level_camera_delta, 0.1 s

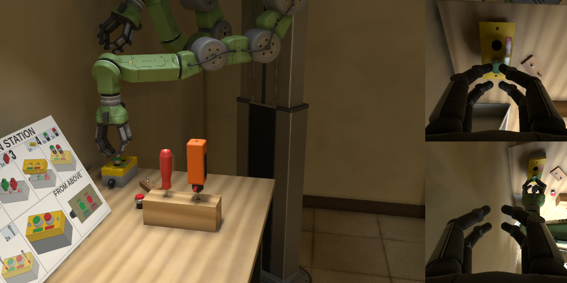R -334 174 1529, -49 77 -41, 84 29 -45, 18, tips 18 -17 147, 18 17 146, -18 17 147, -18 -17 147. L -301 474 1350, 0 100 0, 98 0 -22, 9, tips 18 12 147, 18 -13 147, -18 -12 147, -18 13 147. Base. Camera 579, 0 31 95, 100 0 0

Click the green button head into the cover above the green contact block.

R500500500500500500501t500500500i500500500m500500500r500500500 L499500494500500500491t500495500i500506500m500505500r500495500 B500500500
